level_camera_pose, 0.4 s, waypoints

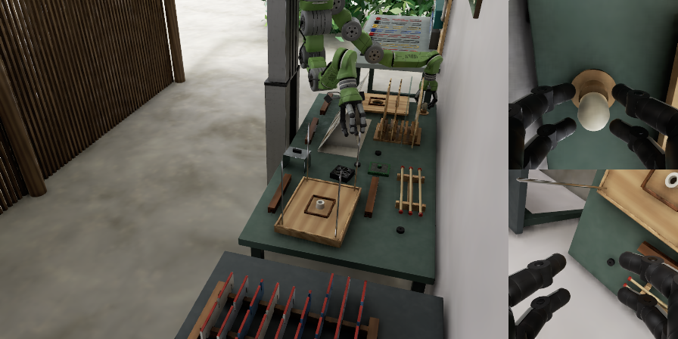R 321 734 1388, 9 82 -56, -13 57 81, 46, tips 18 -31 146, 18 31 147, -18 31 147, -18 -31 147. L 888 1036 2231, 0 100 0, -94 0 33, 31, tips 18 24 147, 18 -24 146, -18 -24 146, -18 24 146. Base. Camera 1085, -2 54 84, 100 4 0
R580683597509582444487557581046t500500500i500500500m500500500r500500500 L722759808500600500406500533031t500500500i500500500m500500500r500500500 B500500500

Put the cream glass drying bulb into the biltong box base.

L722759808500600500406500533014t500489500i500509500m500509500r500491500
